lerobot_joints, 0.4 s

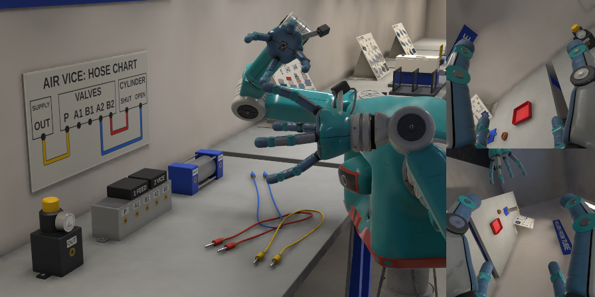R joints 88 32 -23 124 70 -64 103, 318 59 472, 26 96 -14, 88 -18 44, 117, tips 0 -65 124, 65 0 124, 0 65 124, -65 0 124. L joints -4 66 61 139 -98 64 -70, 356 420 385, 97 -25 -7, -25 -97 -4, 126, tips 0 73 123, 73 0 123, 0 -73 123, -73 0 123. Torso joints 427. Base. Camera 436 1466 623, 0 -97 -24, -100 1 0
{"right_j1.pos": 87.6, "right_j2.pos": 32.4, "right_j3.pos": -22.5, "right_j4.pos": 124.0, "right_j5.pos": 70.5, "right_j6.pos": -63.7, "right_j7.pos": 102.7, "right_grip.pos": 93, "right_thumb_x.pos": 0.0, "right_thumb_y.pos": -65.3, "right_thumb_z.pos": 123.6, "right_index_x.pos": 65.0, "right_index_y.pos": 0.0, "right_index_z.pos": 123.8, "right_middle_x.pos": 0.0, "right_middle_y.pos": 65.0, "right_middle_z.pos": 123.8, "right_ring_x.pos": -65.0, "right_ring_y.pos": 0.0, "right_ring_z.pos": 123.8, "left_j1.pos": -3.9, "left_j2.pos": 66.3, "left_j3.pos": 61.3, "left_j4.pos": 139.3, "left_j5.pos": -98.1, "left_j6.pos": 63.7, "left_j7.pos": -70.0, "left_grip.pos": 100, "left_thumb_x.pos": 0.0, "left_thumb_y.pos": 72.7, "left_thumb_z.pos": 123.1, "left_index_x.pos": 72.8, "left_index_y.pos": 0.0, "left_index_z.pos": 123.1, "left_middle_x.pos": 0.0, "left_middle_y.pos": -72.8, "left_middle_z.pos": 123.1, "left_ring_x.pos": -72.8, "left_ring_y.pos": 0.0, "left_ring_z.pos": 123.1, "t1.pos": 427.3, "forward.pos": 0.0, "left.pos": 0.0, "turn_left.pos": 0.0}

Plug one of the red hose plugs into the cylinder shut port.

{"right_j1.pos": 84.4, "right_j2.pos": 44.9, "right_j3.pos": -29.3, "right_j4.pos": 126.9, "right_j5.pos": 71.8, "right_j6.pos": -72.2, "right_j7.pos": 84.5, "right_grip.pos": 72, "right_thumb_x.pos": 0.0, "right_thumb_y.pos": -54.2, "right_thumb_z.pos": 123.4, "right_index_x.pos": 47.9, "right_index_y.pos": 0.0, "right_index_z.pos": 123.5, "right_middle_x.pos": 0.0, "right_middle_y.pos": 47.9, "right_middle_z.pos": 123.5, "right_ring_x.pos": -47.9, "right_ring_y.pos": 0.0, "right_ring_z.pos": 123.5, "left_j1.pos": -3.9, "left_j2.pos": 66.3, "left_j3.pos": 61.4, "left_j4.pos": 139.3, "left_j5.pos": -98.1, "left_j6.pos": 63.8, "left_j7.pos": -70.0, "left_grip.pos": 100, "left_thumb_x.pos": 0.0, "left_thumb_y.pos": 72.7, "left_thumb_z.pos": 123.1, "left_index_x.pos": 72.8, "left_index_y.pos": 0.0, "left_index_z.pos": 123.1, "left_middle_x.pos": 0.0, "left_middle_y.pos": -72.8, "left_middle_z.pos": 123.1, "left_ring_x.pos": -72.8, "left_ring_y.pos": 0.0, "left_ring_z.pos": 123.1, "t1.pos": 427.3, "forward.pos": 2.0, "left.pos": 0.0, "turn_left.pos": 0.0}
